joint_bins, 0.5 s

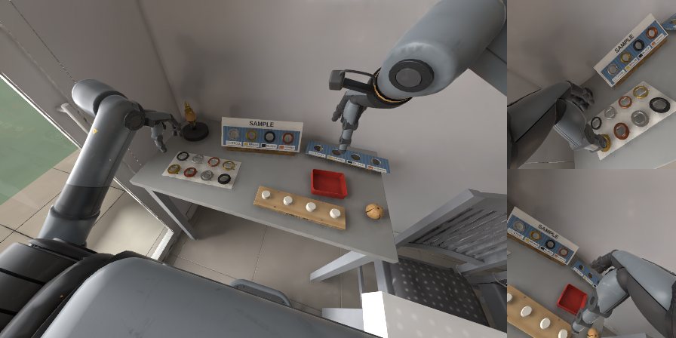R joints 73 66 -40 116 -110 95 -120, 495 -99 336, 0 0 -100, 100 0 0, 96, tips 17 -13 122, 29 106 123, 6 107 125, -18 107 121. L joints -3 47 21 132 50 -92 18, 470 406 212, -1 0 -100, -100 -1 1, 66, tips 17 -6 124, 27 -89 125, 6 -87 125, -13 -40 67. Torso joints 696. Base. Camera 124 20 596, 61 17 -78, 26 -96 0

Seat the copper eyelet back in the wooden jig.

128 128 128 128 128 128 128 255 128 128 128 128 128 128 128 128 128 128 128 128 108 107 97 97 93 182 110 153 128 126 128 128 131 128 128 130 128 128 128 127 128 128 128 128
